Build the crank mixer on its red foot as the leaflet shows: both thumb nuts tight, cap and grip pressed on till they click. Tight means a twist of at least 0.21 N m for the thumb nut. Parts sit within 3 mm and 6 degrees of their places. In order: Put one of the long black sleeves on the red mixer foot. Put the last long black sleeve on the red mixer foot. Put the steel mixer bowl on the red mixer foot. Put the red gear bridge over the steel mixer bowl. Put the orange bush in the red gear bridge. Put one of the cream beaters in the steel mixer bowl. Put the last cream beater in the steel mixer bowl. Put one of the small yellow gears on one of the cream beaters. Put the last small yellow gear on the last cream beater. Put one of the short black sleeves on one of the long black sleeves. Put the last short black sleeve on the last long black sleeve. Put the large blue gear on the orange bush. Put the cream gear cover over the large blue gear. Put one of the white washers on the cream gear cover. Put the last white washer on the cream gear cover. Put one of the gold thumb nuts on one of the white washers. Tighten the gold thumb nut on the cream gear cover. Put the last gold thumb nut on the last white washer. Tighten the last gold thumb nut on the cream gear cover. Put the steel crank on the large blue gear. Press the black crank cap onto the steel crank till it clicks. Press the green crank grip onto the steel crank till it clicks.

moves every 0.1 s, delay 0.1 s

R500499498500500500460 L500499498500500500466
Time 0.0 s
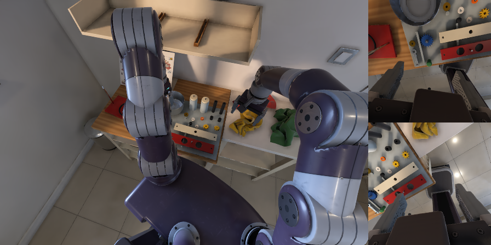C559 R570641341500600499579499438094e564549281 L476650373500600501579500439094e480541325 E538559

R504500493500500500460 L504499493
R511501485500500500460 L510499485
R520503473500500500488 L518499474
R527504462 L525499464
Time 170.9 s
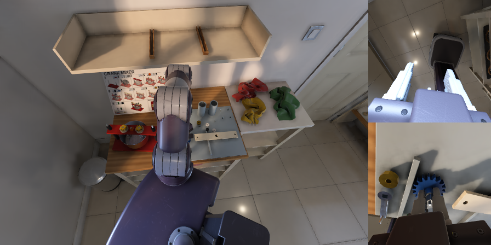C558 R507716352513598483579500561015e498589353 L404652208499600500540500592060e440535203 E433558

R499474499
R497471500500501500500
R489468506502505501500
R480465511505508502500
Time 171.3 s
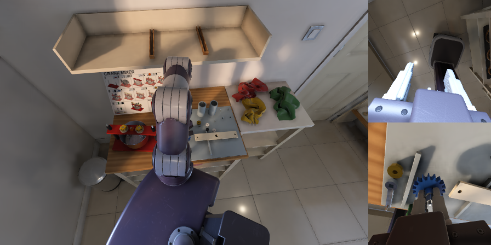C558 R506704353513598484580499560015e497577351 L404652208499600500540500592060e440535203 E433558

R474461515506510503500
R472459516506511504500
R470457517506512505500
R469459516506512505500
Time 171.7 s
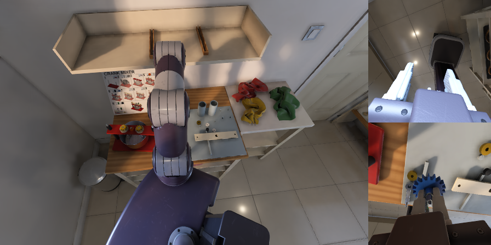C558 R495687360507599492588497548015e491561345 L404652208499600500540500592060e440535203 E433558

R467463514505513504500
R466468513504513504500
R469478509503512503500
R474488505502510502500
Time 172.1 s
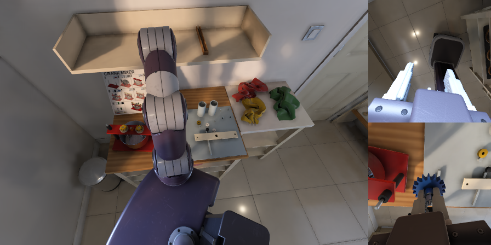C558 R481673367502600499595499530015e485552337 L404652208499600500540500592060e440535203 E433558

R477495502501509501500
R476498501500509501500
R472499501500511501500
R469499500500512501500
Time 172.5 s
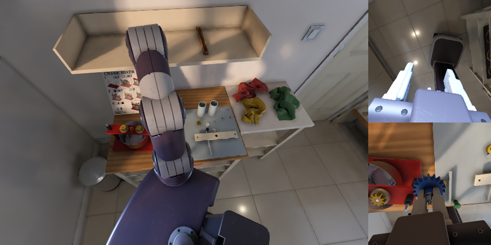C558 R471671368501600499599499517015e478552336 L404652208499600500540500592060e440535203 E433558

R473499500500511501500
R478499500500509501500
R476499498500509501500
R472499494498511501500
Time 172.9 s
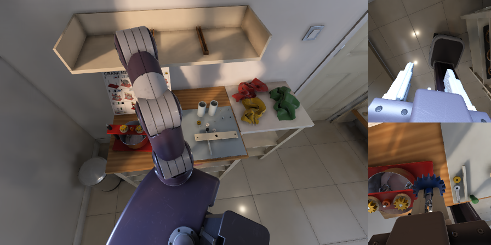C558 R460671368500600499600500501015e472554336 L404652208499600500540500592060e440535203 E433558

R465499490496514502500
R460499485494515502500
R459499481492515503500
R462498479491515503500
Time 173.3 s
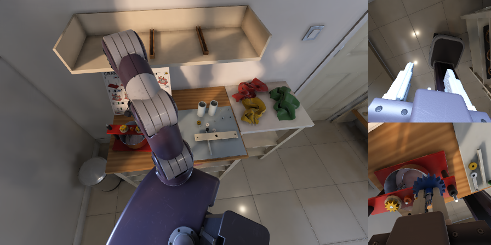C558 R444671364499600493598500481015e464556335 L404652208499600500540500592060e440535203 E433558

R467498481491513503500
R473499484493510502500
R481504488495507502500
R489509492496505501500
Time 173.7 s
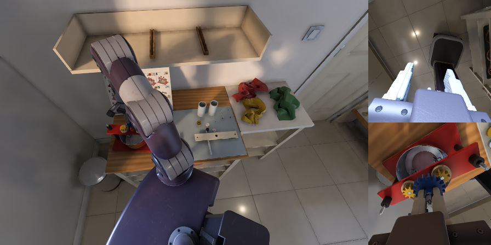C558 R431671356494598483593499464015e459559334 L404652208499600500540500592060e441535203 E433558

R495511496
R500511499
R501506500
hold
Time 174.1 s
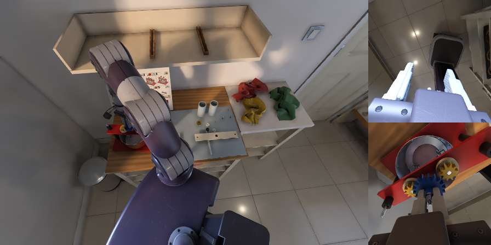C558 R429676355493598480592499461015e457562336 L404652208500600500540500592060e441535203 E433558

hold
hold
R501499499
R502499499
hold
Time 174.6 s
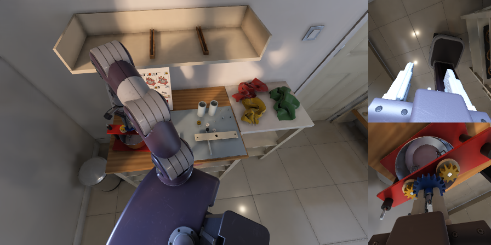C558 R429676355493598480592499461015e457562336 L404652208500600500540500592060e441535203 E433558

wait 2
R501500498
R501502498
R501504499
R500505499
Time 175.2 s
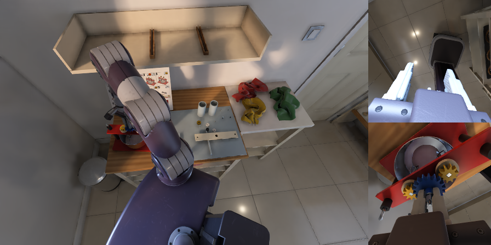C558 R429677355493598480592499461015e456563336 L404652208500600500540500592060e441535203 E433558

R500504499
R501504499
R501504499500500501500
R501504499
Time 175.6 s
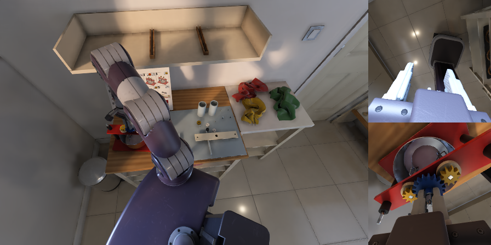C558 R429680355493598480592499461015e456564337 L404652208500600500540500592060e441535203 E433558

R501503499
hold
hold
R501499499500500500514
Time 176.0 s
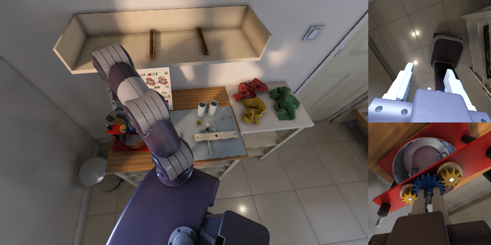C558 R429681355492598480592500461015e456565338 L404652208500600500540500592060e440535203 E433558

R501499499500500500513
hold
hold
hold
R501491499
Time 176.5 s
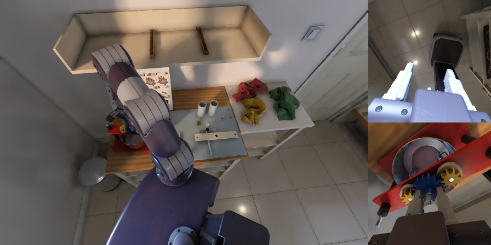C558 R429681355492598480592500461028e456565338 L404652208500600500540500592060e440535203 E433558

R501481499
R502474500
R504471500501501499500
R513471500501503498500
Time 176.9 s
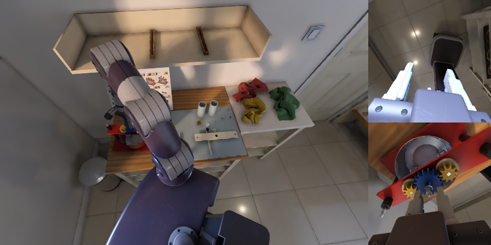C558 R429673355492598481592500461028e459558334 L404652208500600500540500592060e441535203 E433558

R523475500501505496500
R538485501503508494500
R550494502504511493531
R556499503504512493500
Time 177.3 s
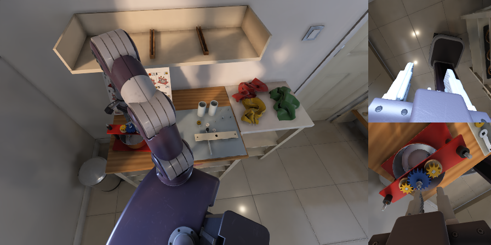C558 R441664356496599485588496452028e467550330 L404652208500600500540500592060e441535203 E433558

R557500503504513493500
R554500502503512494500
R552500501502512496500
R544499500502510497500
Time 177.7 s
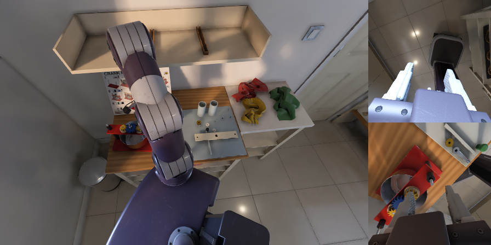C558 R464664357501599489577492437059e478547330 L404652208500600500540500592060e440535203 E433558

R535499500501508498500
R529500500500507499500
R528501500500507499500
R536502501501508499500
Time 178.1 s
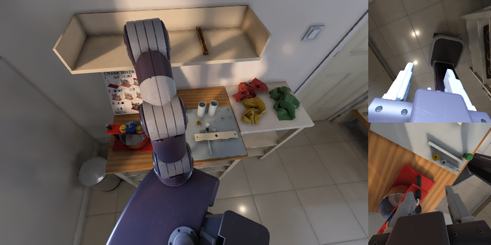C558 R479664357501600490568492428059e486546330 L404652208500600500540500592060e440535203 E433558

R546503502501511499500
R550504501500512500500
R549506501500511500500
R540506500501509499500
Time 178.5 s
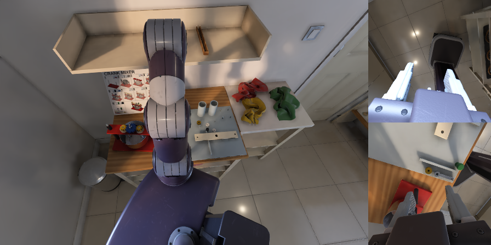C558 R497666358499600491557493418059e498547332 L404652208500600500540500592060e440535203 E433558

R531506500501508499500
R527506501501507499500e518504507 Le501500500
R529508501501507499500
R537514501501508499500
